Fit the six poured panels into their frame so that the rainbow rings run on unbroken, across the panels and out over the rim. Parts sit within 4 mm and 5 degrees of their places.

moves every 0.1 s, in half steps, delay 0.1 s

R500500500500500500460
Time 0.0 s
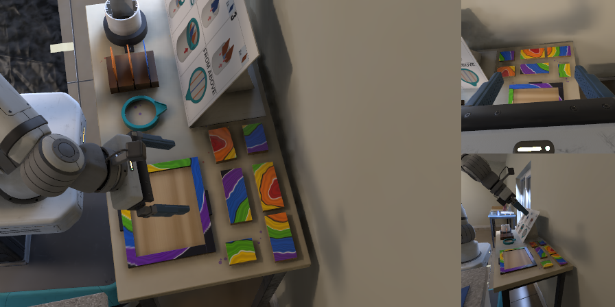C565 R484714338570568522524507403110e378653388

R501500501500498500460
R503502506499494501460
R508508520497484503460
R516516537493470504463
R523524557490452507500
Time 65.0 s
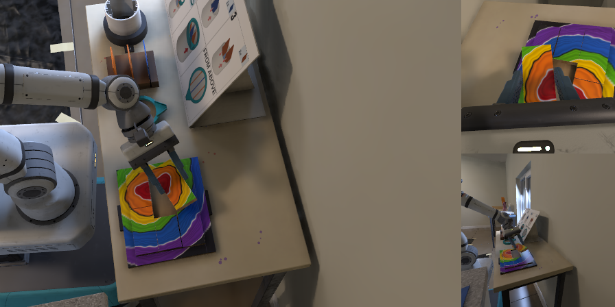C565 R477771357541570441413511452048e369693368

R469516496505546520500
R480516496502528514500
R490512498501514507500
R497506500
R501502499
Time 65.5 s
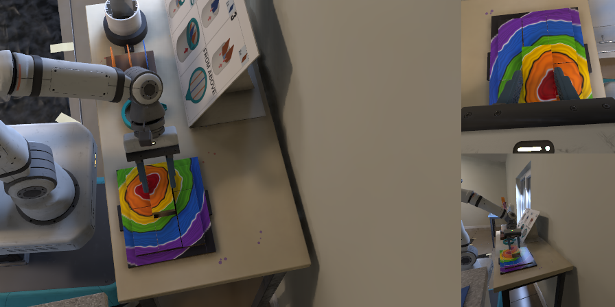C565 R470775356513576436402500480048e382691371

R501502499
hold
hold
hold
R501504499
R506508497
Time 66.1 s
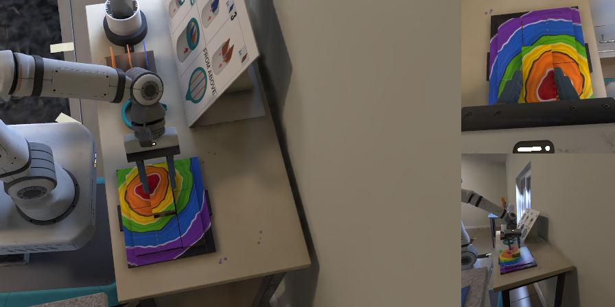C565 R471775356513576436402500480048e382691371

R506510497
R501508499
R500508500
R500508500
R501508499
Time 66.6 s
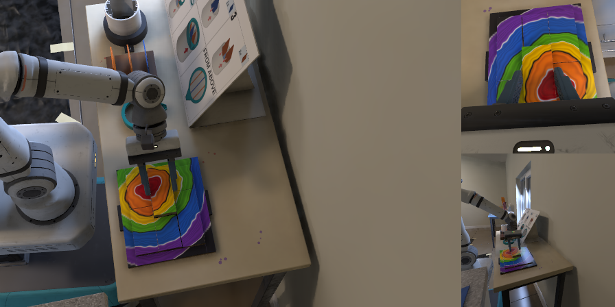C565 R471777356513576436402500480048e384691372

R499506496
R500506494
R500506497
R501506499
R501508499
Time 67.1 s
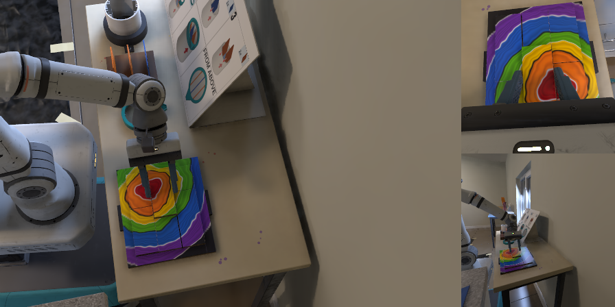C565 R471779355513576436402500480048e384691372

R500506500
hold
R500502500
hold
hold
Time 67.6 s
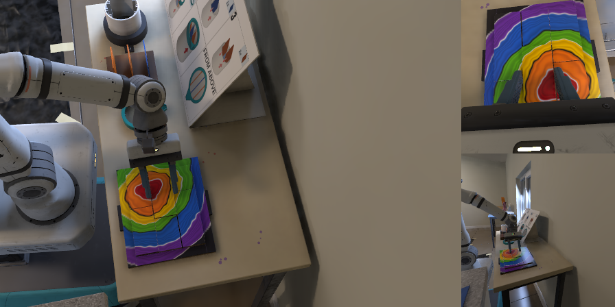C565 R472780355513576436402500480048e385691372

hold
R500500500500500500514
R500500500500500500508
hold
hold
hold
